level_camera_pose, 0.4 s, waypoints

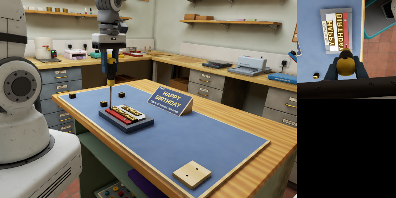R -131 156 742, 0 100 0, -72 1 -70, 31. Base. Camera 360, 2 33 94, 100 -5 0
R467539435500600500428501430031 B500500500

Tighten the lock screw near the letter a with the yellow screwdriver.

R466539435501600500402501517022
